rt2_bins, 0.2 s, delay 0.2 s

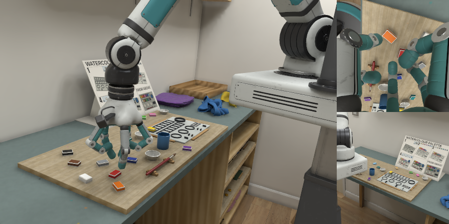R 318 445 102, 1 0 -100, 89 -46 1, 36, tips 0 -41 147, 26 -8 108, 11 15 146, -11 15 146, -26 -8 109. Base. Camera -186 875 406, 62 -74 -27, -75 -65 9

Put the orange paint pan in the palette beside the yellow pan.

0 128 128 109 129 128 144 198 128 128 128 128 128 128 128 128 128 128 128 128 128 128 128 128 128 128
